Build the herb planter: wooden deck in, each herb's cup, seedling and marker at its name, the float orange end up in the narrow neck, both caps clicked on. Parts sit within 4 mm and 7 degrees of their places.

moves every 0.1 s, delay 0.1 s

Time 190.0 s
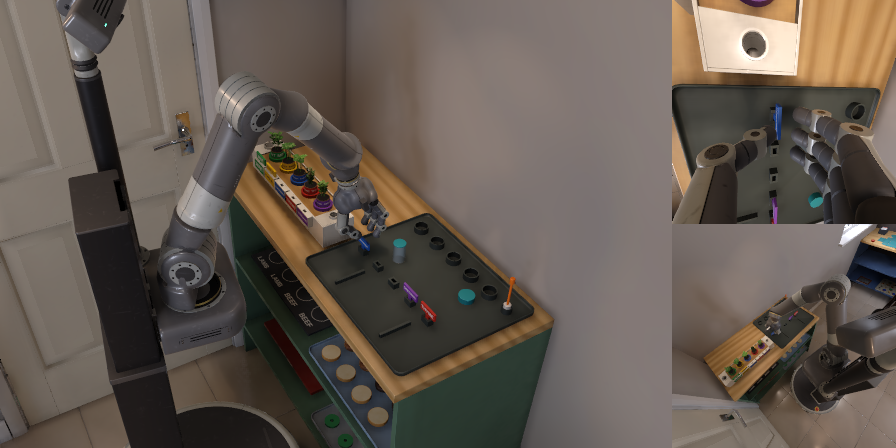C539 R520806623523597513584474548019t500478676i530520678m500520678r470520678e458674555

R500509501
R500518502499500500500
R500521502
R500518501
R500510500
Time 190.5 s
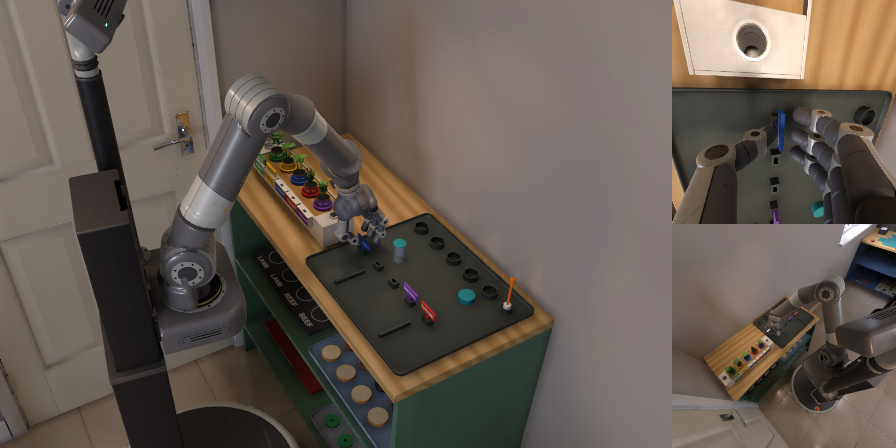C539 R520814623522597512584474548019t500478676i530520678m500520678r470520678e464677559

R500503500
hold
hold
hold
hold
Rt500505500i500496500m500494500r500494500
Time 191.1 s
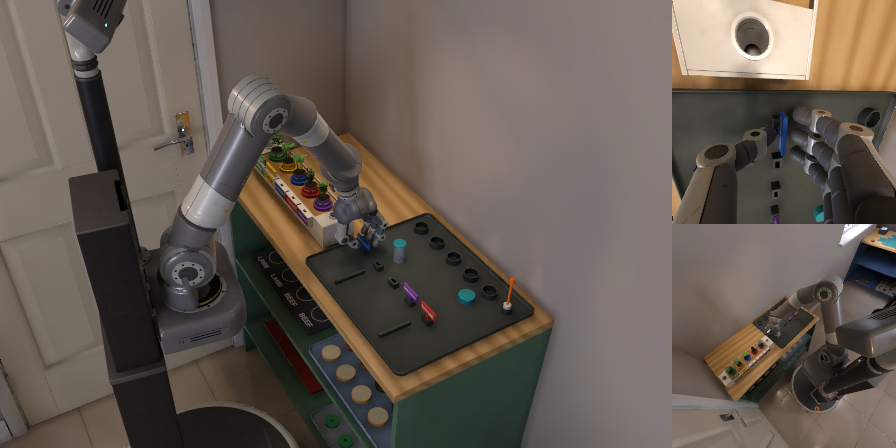C539 R520815623523597512584474548019t500478676i530520678m500520678r470520678e464677559

hold
Rt500505500i500496501r500494500
Rt500505500i500496501m500494500r500494500
Rt500505500i500495500m500494500r500494500
Rt500505500i500494500m500494500r500494500
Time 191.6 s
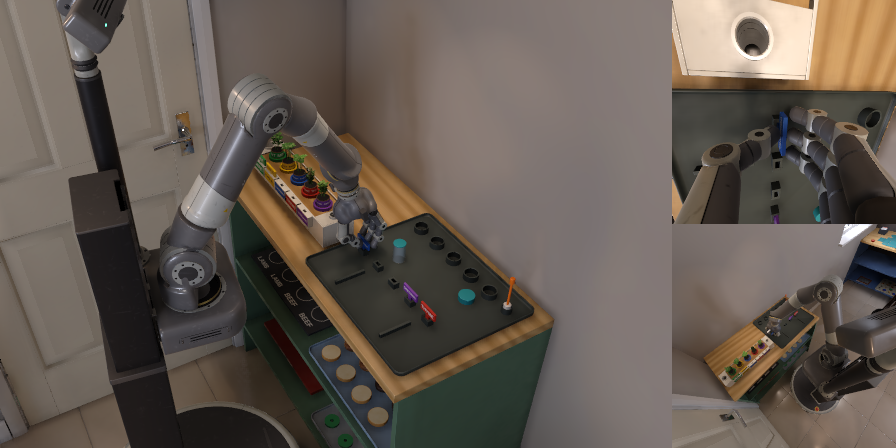C539 R520815623523597512584474548004t500484676i530514679m500512679r470512679e464677559

Rt500501500i500494500m500499500r500495500
Rt500502499i500499499m500498499r500498499
Rt500505497i500498498m500497498r500498498
Rt500509496i500498498m500495498r500497498
Rt500510496i500496498r500496498
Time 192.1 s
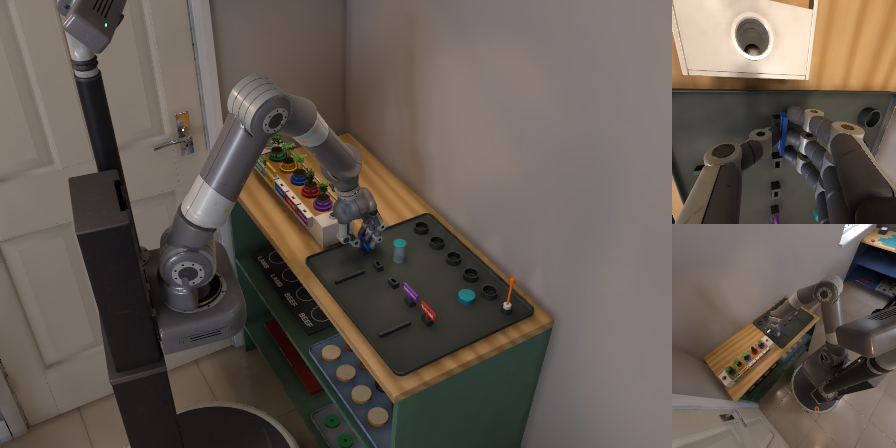C539 R520815623523597512584474548002t500485676i530512678m500510678r470509678e464677559

Rt500509497
hold
Rm500495498
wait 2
R500488500
R498476500
R488468501501500499500
R476466501501500498500
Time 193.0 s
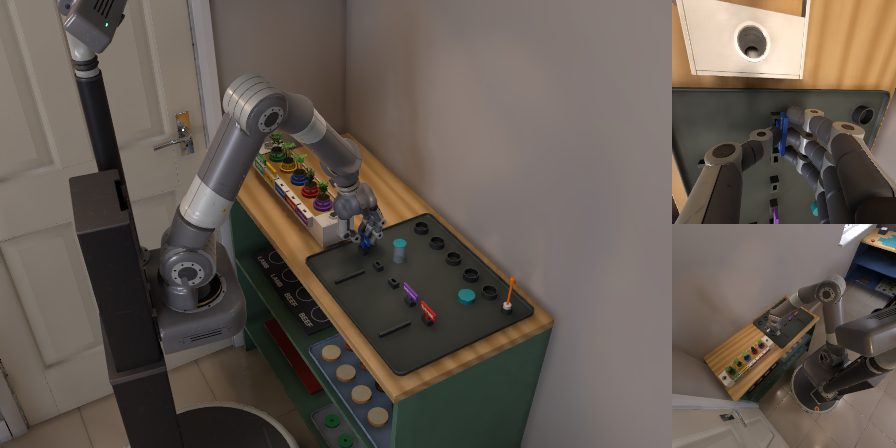C539 R519810623523597512584474548001t500485676i530512678m500510678r470509678e461675557

R462471502502500496500
R452478503503500496500
R449482504502501496500
R450483507502501495500
R450485514503500495500
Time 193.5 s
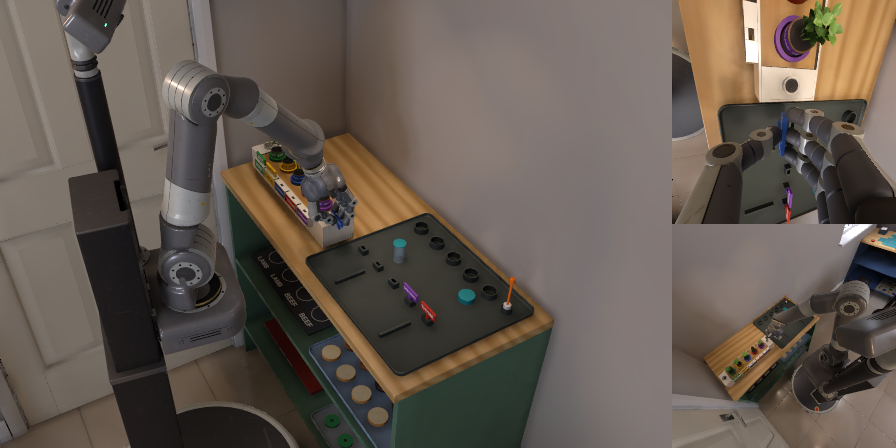C539 R499795625530594516582466546001t500485676i530512678m500510678r470509678e431667554

R452488521503500495500e454500498
R458493529503500495500
R464497535503500496500
R475500532502499497500
R485502525502499498500
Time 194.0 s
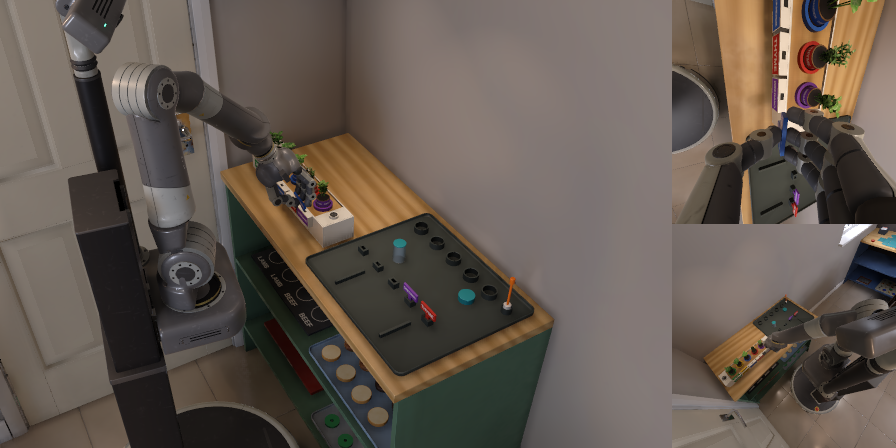C539 R474790638540589521578455544001t500485676i530512678m500510678r470509678e412666554

R490503522502500498500e551500503
R491502522502500498500e557504506
R489503526502500498500e555508514
R487504531502500497500e553513523
R486505533502500496500e549518531
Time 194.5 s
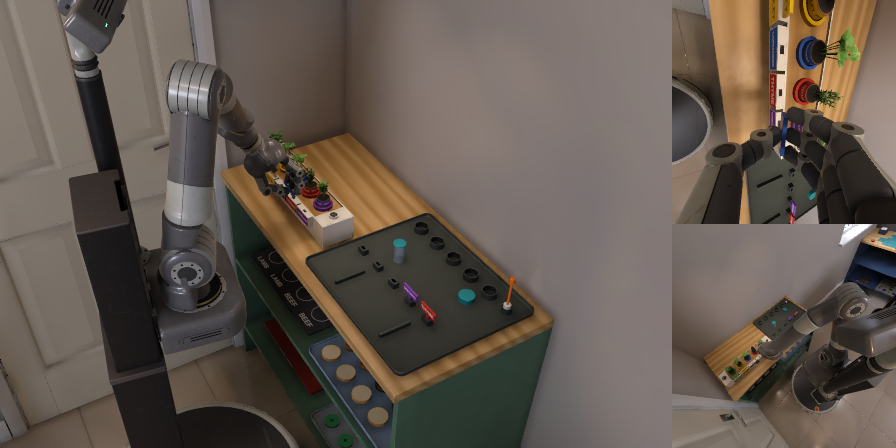C539 R467790651544587524576450542001t500485676i530512678m500510678r470509678e437668559

R486505535502500496500e541521536
R485505538503500496500e527521540
R486507535503500496500e513518538
R489509524
R494508513501499498500
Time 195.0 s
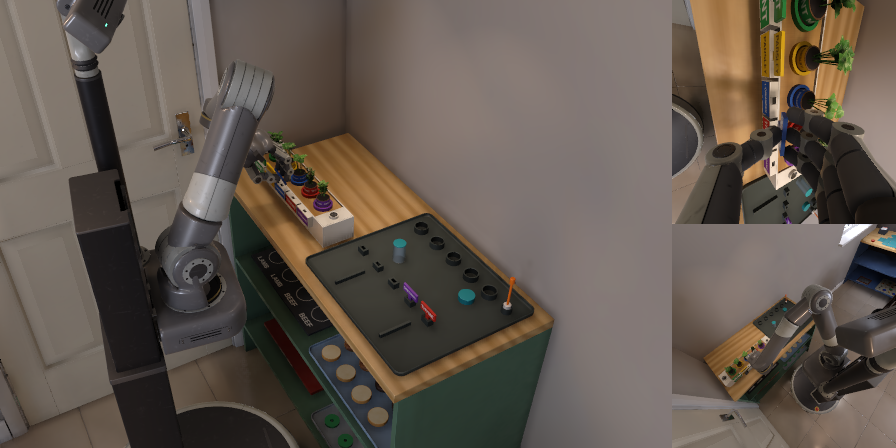C539 R459794672550582527572443540001t500485676i530512678m500510678r470509678e456680581

R498504504
hold
hold
hold
hold
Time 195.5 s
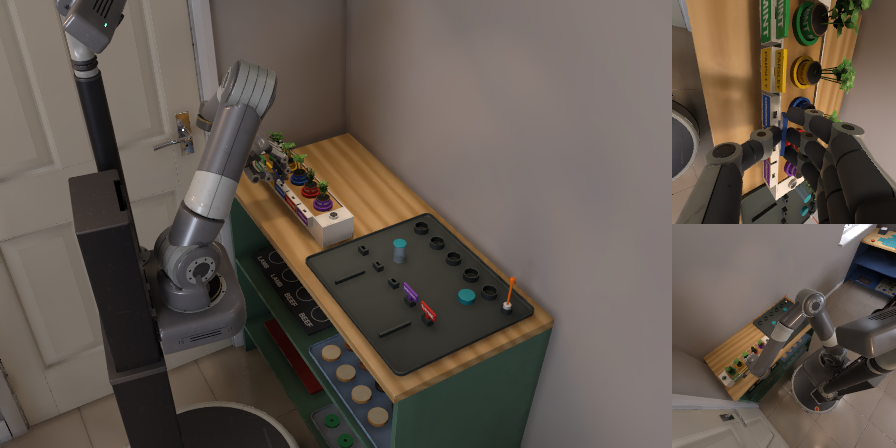C539 R458796674551581528571442540001t500485676i530512678m500510678r470509678e456681583

hold
hold
R498502503498498501500
R496504506497497502500
R497505506497498502500
R498504503
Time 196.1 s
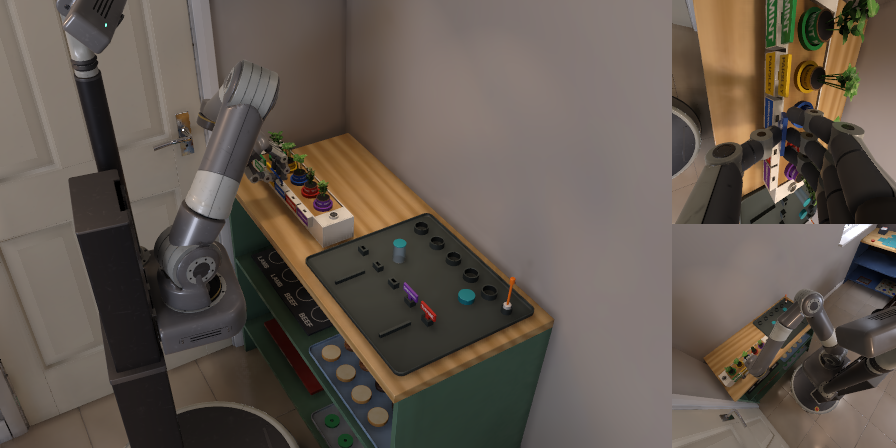C539 R457797676548583526571445544001t500485676i530512678m500510678r470509678e458682585

R499504501
R500503500
R501502500500500502500
R502502500499500504500
R503502499498500504500
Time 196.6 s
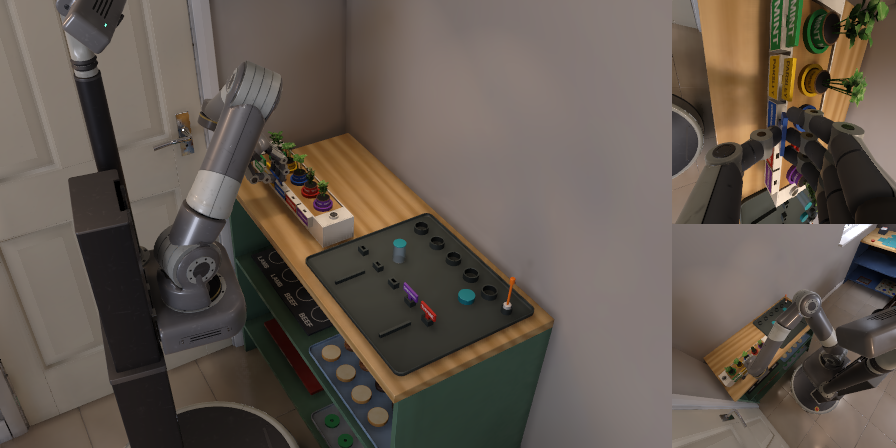C539 R457799677546585526572447545001t500486676i530511678m500510678r470509678e459683586

R502502499497500505500
R501500501497500505500
R501500501497500504500
R501501502498500504500
R501501502498500504500t500509496i500498500m500496499
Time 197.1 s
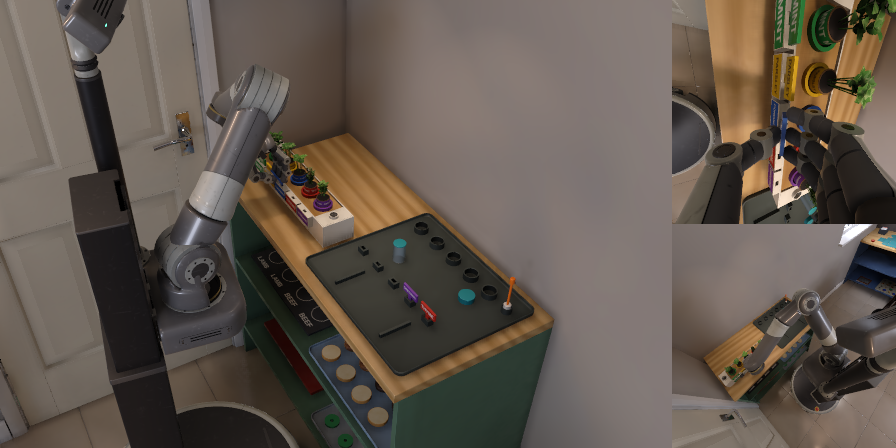C539 R457799677540589521576455547001t500485676i530511678m500510678r470509678e462685585

R503501502500500501500
R504502502501500498500
R505503502501500498500
R506504503i500496498m500495498
hold
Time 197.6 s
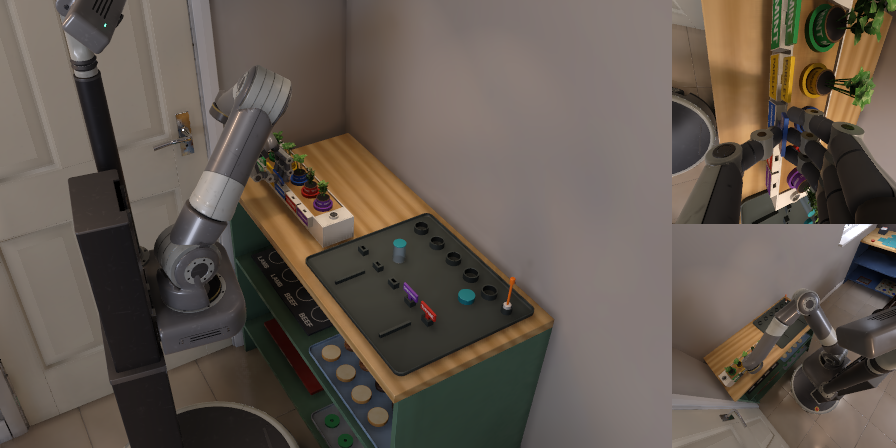C539 R459800678539589521576455547001t500486675i530512678m500511679r470510678e464686586

hold
hold
R502503501
R503505502
R503506501
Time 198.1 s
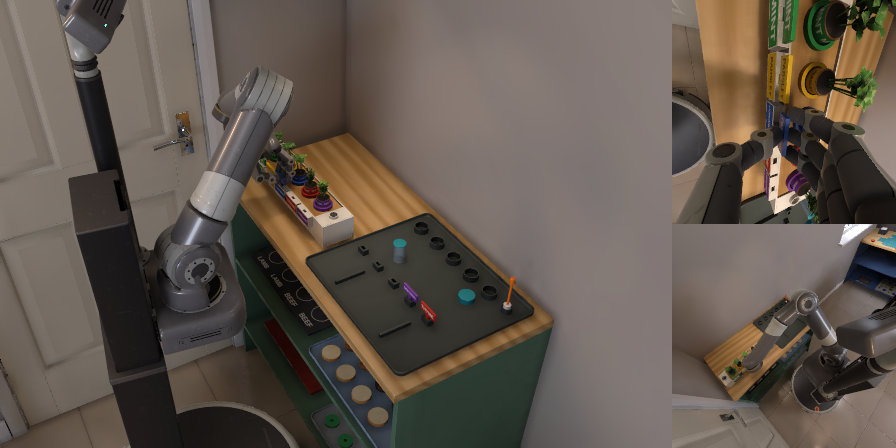C539 R460802679539590521576455547001t500487675i530513678m500511679r470511678e464687587

R503507501500500500500
hold
hold
hold
Rt500505498i500496499m500495498r500495498
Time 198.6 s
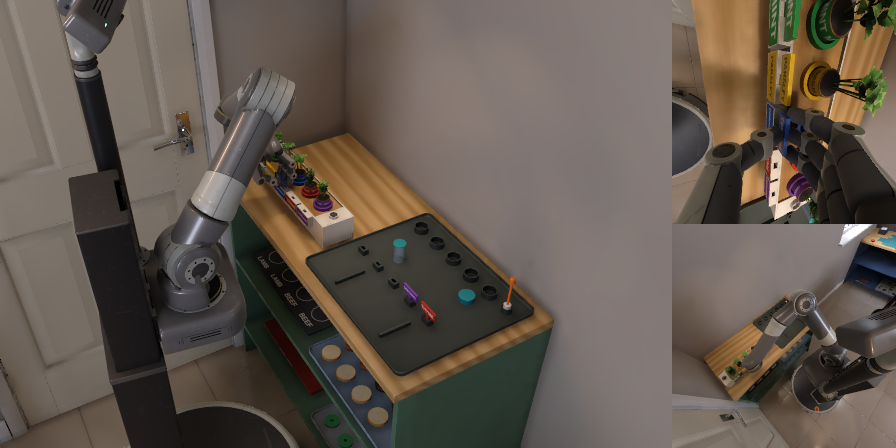C539 R461803679539590521576456547002t500487675i530513678m500512679r470511679e465688587

Rt500502499i500499499m500498499r500498499
Rt500499500i500501500m500501500r500501500
Rt500498500i500502500m500502500r500503500
Rt500497500i500503500m500503500r500504500
Rt500496500i500504500m500504500r500504500
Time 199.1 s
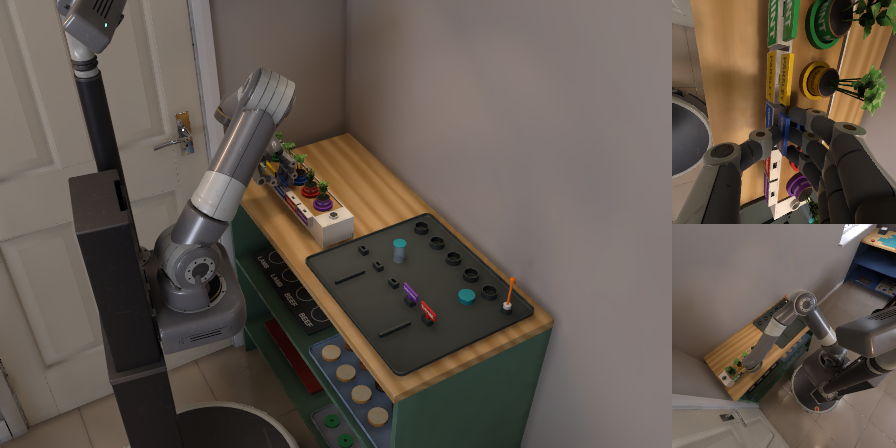C539 R461803679539590521576456547006t500485675i530515679m500514679r470513679e465687587

Rt500493500i500504499m500506499r500506499
Rt500495500
Rt500498501
Ri500501500m500501500
hold
hold
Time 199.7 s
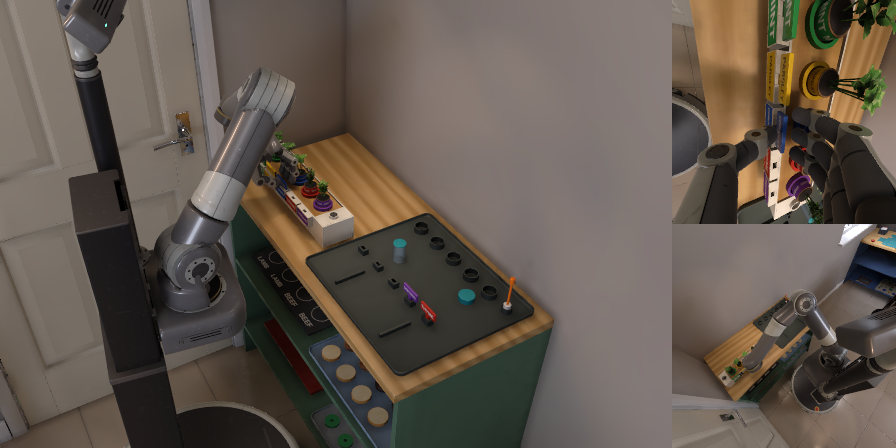C539 R461803679539590521576455547017t500479676i530519678m500520678r470519678e465687587

hold
R499490499t500499500i500501500r500501500
R497480497
R495475490500500501500e494488483
R495476482499500501500e494486476
R502482470499501502500
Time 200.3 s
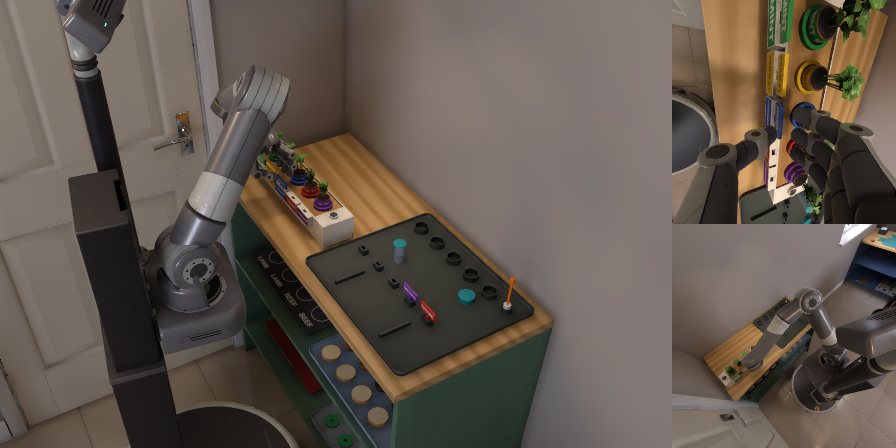C539 R459795676539590521576456547018t500478676i530520678m500520678r470520678e463684583

R508489461
R510494461499500501500e482481463
R509495467499500501500
R508495471499500502500m500501500
R508496471
